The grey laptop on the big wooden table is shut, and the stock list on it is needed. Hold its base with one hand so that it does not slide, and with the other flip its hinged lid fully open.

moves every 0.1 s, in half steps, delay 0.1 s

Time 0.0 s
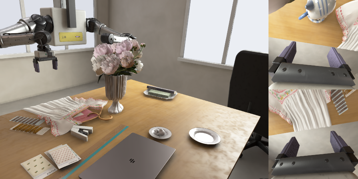C519 R374578521500600500436500424094e293539521 L452581597500600500436500423094e489543670

hold
R497494497 L504482509
R493484494 L508454521
R492476491 L512426529e517454520
R493470490 L512408529e523426521
R495466490 L510398524e520414516
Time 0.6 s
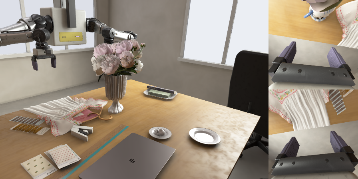C519 R373573519500600500436500423094e291537521 L454567603500600500436500423094e492533674

R495464494 L507396519e515406513
R497468497 L505406512e510414509
R499474498e503498497 L502424507e505424506
R499484498 L501450504e499444502
L501478502e499474502
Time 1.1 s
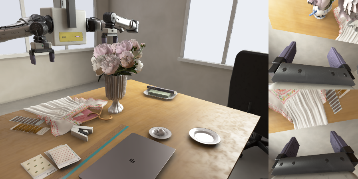C519 R372565518500600500436500423094e292535521 L455544606500600500436500423094e494512676

Le499492502
L500502500
hold
R500498500
hold
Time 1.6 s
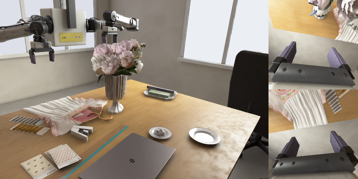C519 R372565518500600500436500423094e292535521 L455544606500600500436500423094e494511677

Re498492501 L498500499e501502498
R500492500 L500492500e500492500
R500476500e500478500 L500478500e500480500
R500462500e500464500 L500464500e500468500
R501452498e500454500 L501452498e501456498
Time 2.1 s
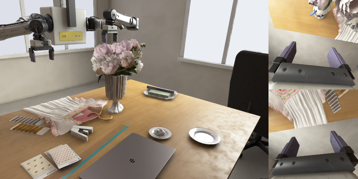C519 R372560518500600500436500423094e292530521 L455539606500600500436500423094e494507676

R500448500e501454498 L501448498e500452500
R500460500e500462500 L500460500e500460500
R500464500e500462500 L499462502e500462500
R499462502e500462500 L499462502e500462500
R500462500e500462500 L500464500e500462500
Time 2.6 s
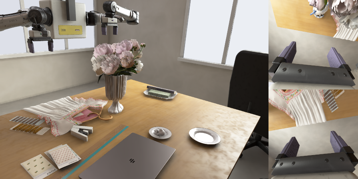C519 R372548518500600500436500424094e292519520 L455527606500600500436500423094e494495676

R500464500e500462500 L500464500e500462500
R500464500e500462500 L500464500e500464500
R500462500e500464500 L500462500e500464500
R500464500e500464500 L500464500e500464500
R500470500e499464502 L500468500e500466500
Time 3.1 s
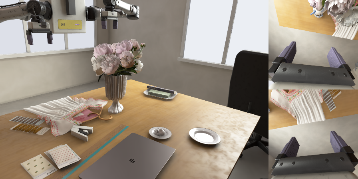C519 R372538518500600500436500423094e292509520 L455517606500600500436500423094e494485676

R500480500e498468501 L500480500e500474500
hold
L500500500
hold
hold
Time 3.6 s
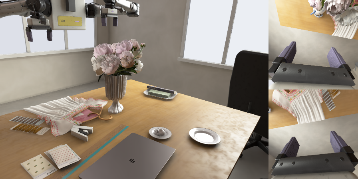C519 R372536518500600500436500424094e291505521 L455514606500600500436500423094e494482676

hold
B501500500
B505500500
B512500500
B520500500
B527500500
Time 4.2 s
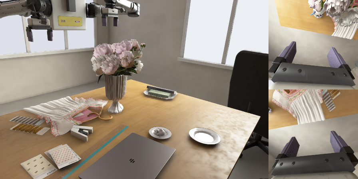C519 R374536516500600500436500423094e295505518 L458514604500600500436500423094e498482673

B534500499
B540500499
B546500500
B551500500
B556500499
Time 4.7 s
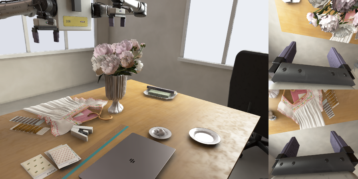C519 R390536502500600500436500424094e312505503 L474514590500600500436500424094e515482658

B561500499
B565500499
B567500499
B569500499
B570500499
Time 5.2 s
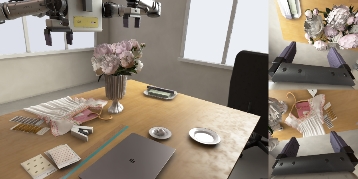C519 R416536480500600500435500424094e339505480 L500514567500600500435500424094e543482635

B571500500
B572500500
B571501499
B569501499
B567500499
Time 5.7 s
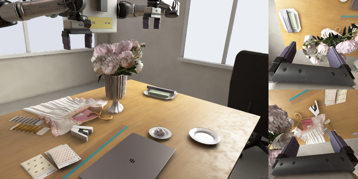C519 R446535454500600500435500424094e368505455 L530514542500600500435500424094e572482609

B564500499
B561500499
B556500500
B551501500
B546501499
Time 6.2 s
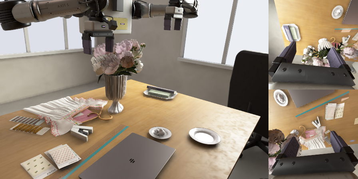C519 R471535433500600500435500424094e393505435 L556514520500600500435500424094e597482588

B540500499
B534500500
B527500500
B520500500
B511500500
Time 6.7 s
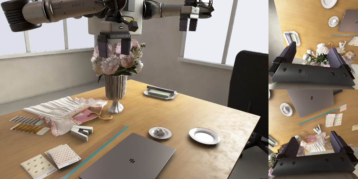C519 R486536420500600500435500424094e406505423 L570514507500600500435500424094e610482577

hold
hold
hold
hold
hold
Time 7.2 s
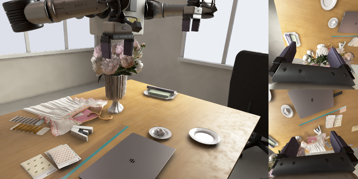C519 R487536419500600500435500424094e406505423 L571514506500600500435500424094e611482576

hold
R513516500502488501500 L488520484497498503472
R528532496504474501500 L476542468492498506500
R542546493506466500500 L463562454490498505500
R548554493506464500500 L458574444490498507500
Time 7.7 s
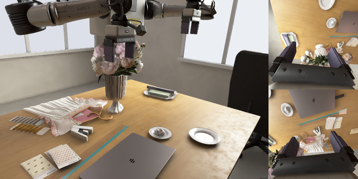C519 R491540419499600502445501417094e412510422 L568520502497600496436496424094e610488571

R550560494506464502500 L455580441489498509500
R550562494506462502500 L454580443489496509500
R550562494506462500500 L454582443488496507500
R546562493506464500500 L454582443488496507500
R545562494506464500500 L454582443490496507500e472554461
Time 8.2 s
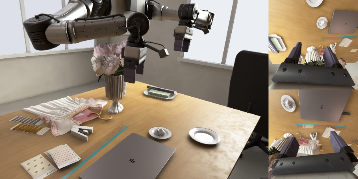C519 R504557417497600508477507403094e426521421 L555542486490599487439484423066e604504559

R545564494506462500500 L454584443490498507500e468556461
R543564494504462501500 L456582445487498509500e466558467
R542566493504464501500 L453584447487496509500e463556468
R541566495506464500500 L455584447490496507500e459560469
R540566493506462500500 L455584447490496507500e454562472
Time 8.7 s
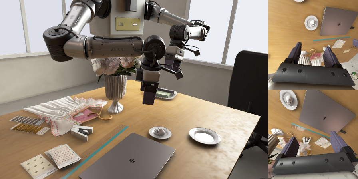C519 R516575415492599512512513402094e441529423 L543565471484596477443471423066e594519549

R537568494506462500500 L454586449487496509500e453560476
R537570494506464500500 L456586452487498509500
R535572496504464501500 L457588454488498507500
R533570495504462501500 L455588454488496507500
R526572495506462500500 L455588456490496507500
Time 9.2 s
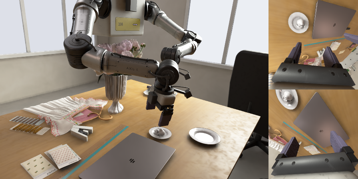C519 R526594414487598514545519413094e456535428 L531589457477591466447459425066e579535542

R524574497506462500500 L457590456490496507500e433548478
R522574496504464499500 L458590459488496507500e431544480
R520574497504464499500 L459590463488496507500e426542481
R513570498506466502500 L461584468490498507500
R509562498504470501500 L464574473491498508500
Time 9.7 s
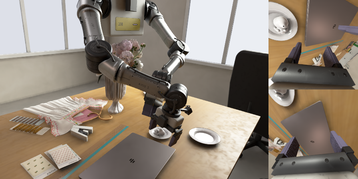C519 R532615413481597515572524435094e472540436 L519613446472586457453449428066e559547537

R504548499502476501500 L475560480493498504500
R500536500502482501500 L483542487495498503500
R500520500 L492522491498498501500
hold
hold
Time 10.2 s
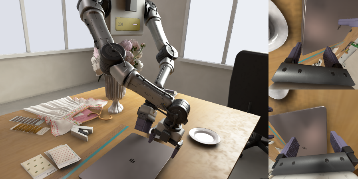C519 R533625413478597514582526449094e479542441 L513625442470583452456444430066e549551534

R501498498500500500500
R500500500
hold
L500502500
R498508501 L499512498
R497516503 L497520497
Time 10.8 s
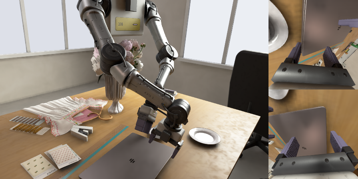C519 R533625413478597514582526449094e480542441 L513626441470583452456444430066e548551534

R497520503 L495518494
R498520501 L496514493
R498520501 L495508490
R496520501 L494504492
R497518503 L495502494
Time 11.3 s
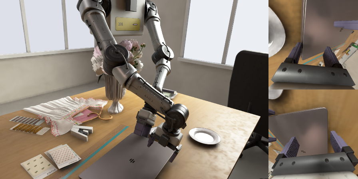C519 R532631413478597514582526448094e483544445 L512629440470583452456444430066e541551532

R497514503 L497504495
R496508501 L497506495
R496506499 L497506495
R498504501 L498508499
R496500501 L498510499
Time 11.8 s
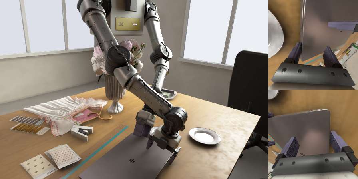C519 R531633414478597514582526449094e484545446 L512630439470583453456444430066e539551531

L498512499
R494500498 L498514499
L498516499
hold
R499498498
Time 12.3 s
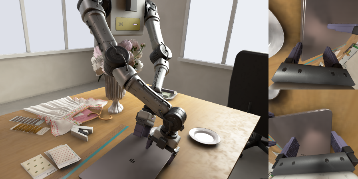C519 R531633415478597514582526449094e482545446 L512630439471584454456445429065e539550530

hold
hold
Le494500498
hold
Le497498497
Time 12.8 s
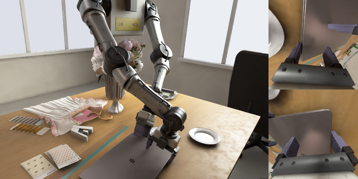C519 R531633415478597514582526449094e482545445 L512630439471584454456446429065e540549529

R496498499
R494496500 L498516499
R494492500
R494482500503500503500
R491468502506500508500
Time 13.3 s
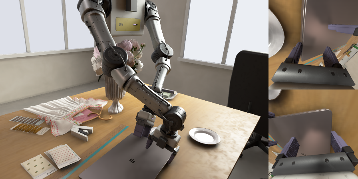C519 R531632415478596514582527449094e480545444 L512630439471584454456446428065e540549528

R489456501509500513500
R489446503510500517500
R486440504511498520500
R484440504513500520500
R484446504511500518500e504476485
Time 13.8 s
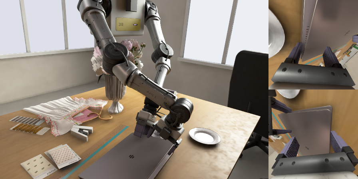C519 R530618415464591522577542452094e482541441 L512630439471584454456446428065e540549528

R487464502507500510500 L498510501
R494492498501500502500 L500498506
R497506495 L508486517493502502460
L513472527493500504460e577496529
R504502501 L523474534492500506460e577496535
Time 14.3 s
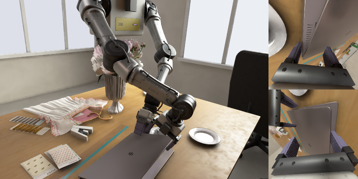C519 R529615415461589525575546453094e483539440 L513627442470582451456443431065e550549532

L522484533490500507500e562504539
L515498527492500506460
L509510519493500504460
L505512510495500503462
hold
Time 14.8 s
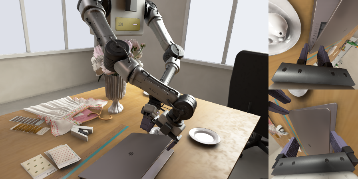C519 R529615415461589525575546453094e483539440 L518626449466577446459436435026e559550540

hold
hold
hold
hold
hold
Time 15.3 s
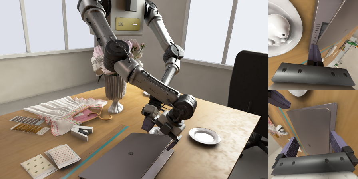C519 R529615415461589525575546453094e483539440 L518627449466577446459436435000e559550540

L499514498
L495530494
L492532491
L491528487
L493520488
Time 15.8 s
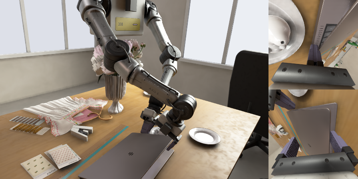C519 R529615415461589525575546453094e483539440 L516633447466577446459436435000e552552537

L494512492
L497508495
R500500500 L499508498
R498494501 L501508498
R493488502501500502500 L500512500500500500500
